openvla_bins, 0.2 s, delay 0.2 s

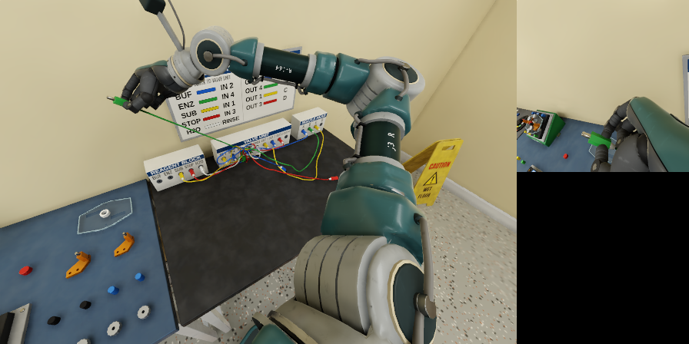R -276 -128 391, -64 77 -1, -63 -51 58, 0, tips 18 36 106, 19 57 107, 6 45 62, -10 43 56, -22 42 51. Base. Head -49 46. Camera 594, 0 -69 -72

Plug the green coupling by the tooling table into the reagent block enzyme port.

128 128 128 128 128 128 0 128 128 128 128 128 128 128 128 128 128 128 128 128 128 128 128 128 128 128 128
